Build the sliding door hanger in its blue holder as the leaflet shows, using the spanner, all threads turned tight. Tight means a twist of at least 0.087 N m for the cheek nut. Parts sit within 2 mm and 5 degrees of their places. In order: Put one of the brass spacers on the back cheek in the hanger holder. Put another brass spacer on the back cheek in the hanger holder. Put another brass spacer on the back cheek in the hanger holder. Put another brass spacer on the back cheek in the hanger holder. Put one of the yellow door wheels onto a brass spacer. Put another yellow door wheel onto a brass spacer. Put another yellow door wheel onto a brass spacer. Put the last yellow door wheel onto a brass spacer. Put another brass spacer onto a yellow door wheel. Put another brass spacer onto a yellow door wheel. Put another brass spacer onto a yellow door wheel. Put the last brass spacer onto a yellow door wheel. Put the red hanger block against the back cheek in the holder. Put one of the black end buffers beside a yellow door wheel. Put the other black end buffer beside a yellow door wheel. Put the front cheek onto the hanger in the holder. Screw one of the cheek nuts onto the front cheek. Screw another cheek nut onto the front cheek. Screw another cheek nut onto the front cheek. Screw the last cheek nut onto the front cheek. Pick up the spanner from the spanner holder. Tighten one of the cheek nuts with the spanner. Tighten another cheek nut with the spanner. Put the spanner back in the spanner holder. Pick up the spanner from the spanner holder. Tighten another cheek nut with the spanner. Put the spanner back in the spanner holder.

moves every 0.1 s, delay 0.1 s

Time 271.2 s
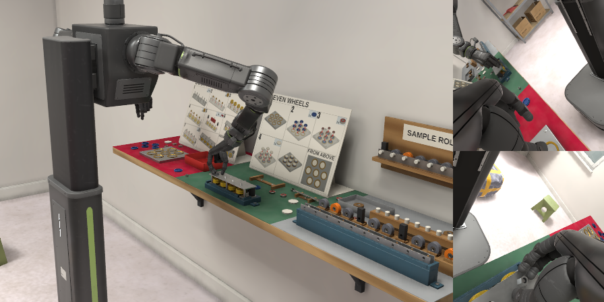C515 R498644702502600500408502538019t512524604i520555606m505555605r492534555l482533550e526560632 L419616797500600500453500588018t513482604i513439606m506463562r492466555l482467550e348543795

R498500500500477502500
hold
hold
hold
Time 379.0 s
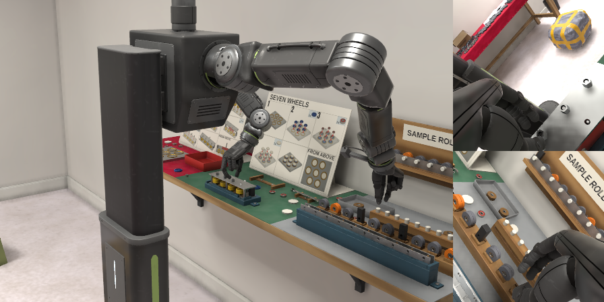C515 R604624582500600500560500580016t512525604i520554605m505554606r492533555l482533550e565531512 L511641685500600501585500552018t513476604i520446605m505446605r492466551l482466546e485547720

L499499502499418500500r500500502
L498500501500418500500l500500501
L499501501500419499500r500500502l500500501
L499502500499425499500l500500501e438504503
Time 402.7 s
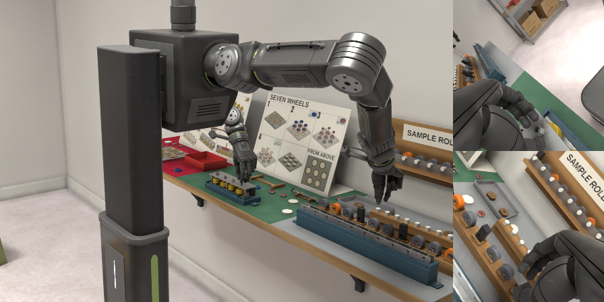C515 R604623582500600500560500580016t512525604i520554605m505554606r492533555l482533550e565531512 L517642677498600502449498586019t513477604i520445605m506445605r492466555l482467550e457554728

L499505498500437498500
L500505500501435497500
L501503502501448496500
L502500503501467496500
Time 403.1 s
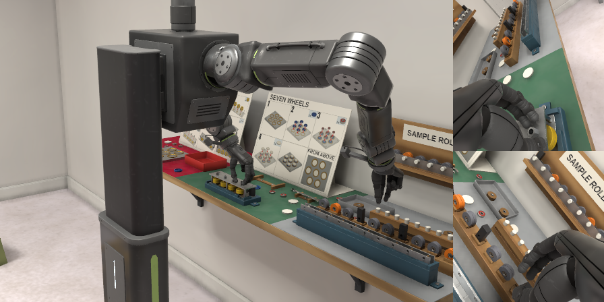C515 R603623582500600500560500580016t512525604i520554605m505554606r492533555l482533550e565531512 L517644676496600500408497540019t513477604i520445605m506445605r492466555l482467550e442568724

hold
hold
hold
L499499499500499499500
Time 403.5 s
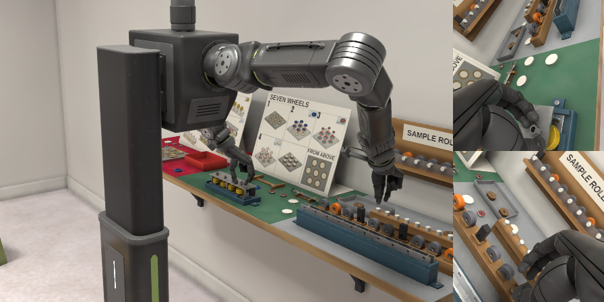C515 R604623582500600500560500580016t512525604i520554605m505554606r492533555l482533550e565531512 L518644677499600500401499512019t513477604i520445605m506445605r492466555l482467550e437573721

hold
hold
hold
L499500500500502500500t500498500i500502500m500503500
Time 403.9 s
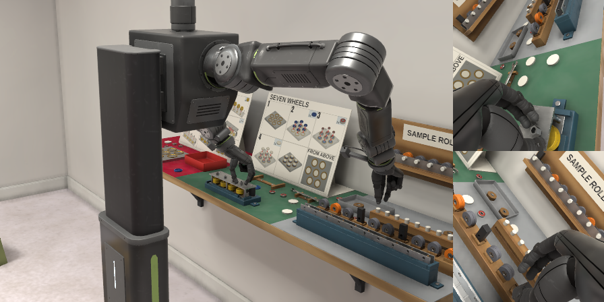C515 R603623582500600500560500580016t512525604i520554605m505554606r492533555l482533550e565531512 L518644676500600500401500512019t513477604i520445605m506445605r492466555l482467550e437574720

L499500500500503500500t500496500i500504500m500505500
L499500500500505500500i500504500m500506500
L499500499500506500500t500496500i500505500m500506500
L499500499500509500500t500496500i500505500m500506499
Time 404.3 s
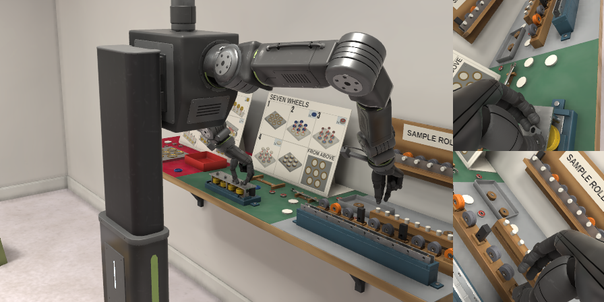C515 R604623582500600500560500580016t512525604i520554605m505554606r492533555l482533550e565531512 L518644676500600500401500515011t513473604i520449605m506450606r492466555l482467550e437573721

L499499499500513500500i500505500m500506499
L498500500500521500500t500501500i500505500m500501500
L498500499500531500500i500505500
L498500499500542500500t500496499i499501499m499502499
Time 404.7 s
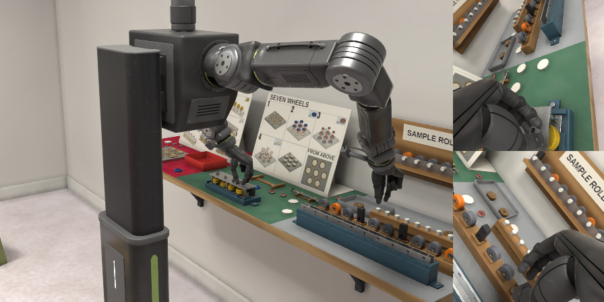C515 R604623582500600500560500580016t512525604i520554605m505554606r492533555l482533550e565531512 L518644676500600500405500530005t513472605i520455606m506453606r492466555l482467550e438571722

L499499498500550500500t500491497i498502498m499505497r500500498l501500499e547457518
L499499501500553500500t501488497i499503498m500507497l501500498
L500498503500554499500t501490497m500507497r500500497e545472508
L501498504500557499500l501500498
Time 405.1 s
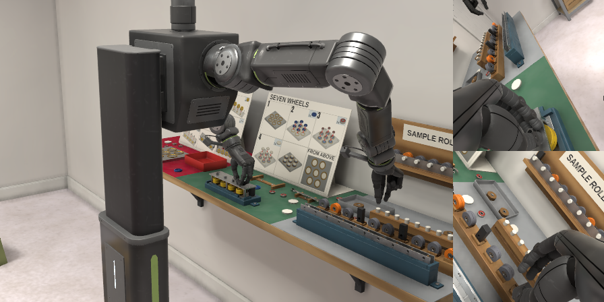C515 R604623582500600500560500580016t512525604i520554605m505554606r492533555l482533550e565531512 L517645675499600500431499573001t513469604i519458604m505453605r492466554l483467548e449561726

L501498501499562499500t498492497r500500498l500500498
L500498499498568500500t497493498i499502499m499507497r499500498l500500498
L500498499498573500500t496494498r499500498l500500498e550510489
L500498499498576500500
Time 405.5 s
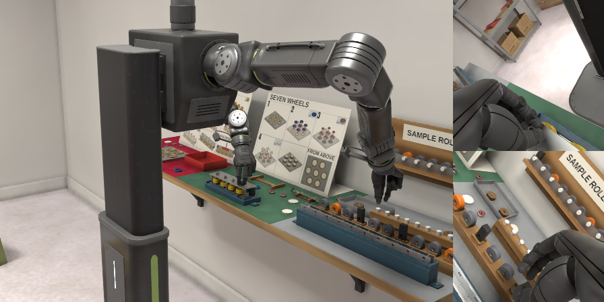C515 R603623582500600500560500580016t512525604i520554605m505554606r492533555l482533550e565531512 L517645677500600502489498599000t516468604i520457604m505454606r492466551l482467546e460559726

L500498499499578501500r500499498l500499498e564500482
L500498498499578501500e568493478
L500498498500578501500t495493497r500499498e573482473
L500499499501578501500e573473468
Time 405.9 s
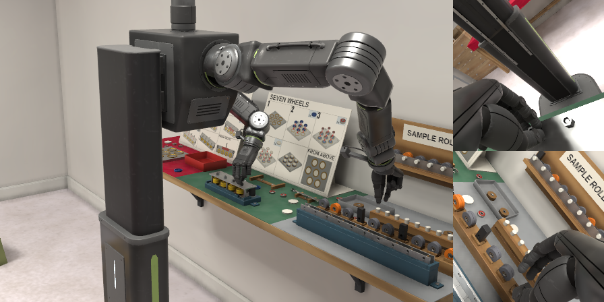C515 R604624582500600500560500580016t512525604i520554605m505554606r492533555l482533550e565531512 L517645677501600500564500577000t516469604i519458604m504455605r492465549l482466544e477560721

L500499499501578501500e568472464
L500498498501579501500t494492497m501504498r500499499l500499499e562470461
L499498498501579501500e553474461
L499498498501579500500
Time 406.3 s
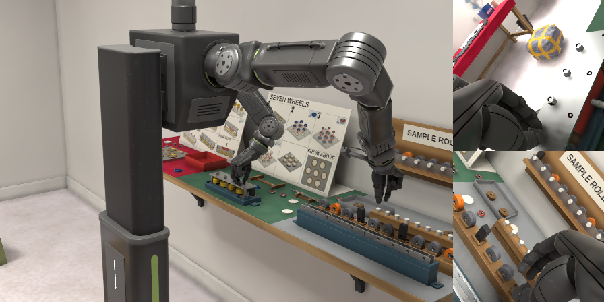C515 R604623582500600500560500580016t512525604i520554605m505554606r492533555l482533550e565531512 L517645677501600499600499507001t515469604i519457604m505454605r492464548l482466543e497552712

L499499498501578500500
L499499498501562500500e525488474
L499499498501540500500
hold
